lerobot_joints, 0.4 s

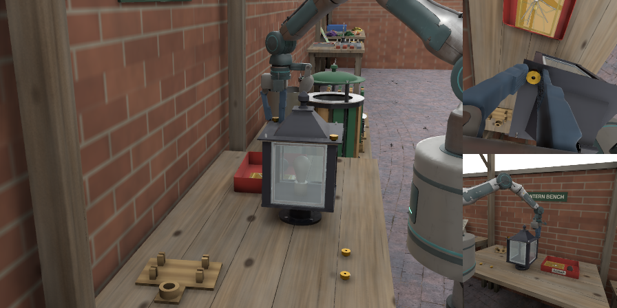R joints 30 50 76 0 53 -128, 608 -338 303, 1 0 -100, -99 -13 -1, 23. Torso joints 327. Base. Camera 169 1272 684, 34 -90 -29, -94 -35 -1
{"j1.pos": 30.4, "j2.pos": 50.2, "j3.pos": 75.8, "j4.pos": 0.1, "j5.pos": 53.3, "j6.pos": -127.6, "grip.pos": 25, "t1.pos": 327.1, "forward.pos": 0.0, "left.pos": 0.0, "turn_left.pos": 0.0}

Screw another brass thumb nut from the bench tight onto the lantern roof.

{"j1.pos": 29.5, "j2.pos": 49.9, "j3.pos": 76.2, "j4.pos": 0.3, "j5.pos": 53.4, "j6.pos": -73.5, "grip.pos": 21, "t1.pos": 327.2, "forward.pos": 0.0, "left.pos": 0.1, "turn_left.pos": 0.0}
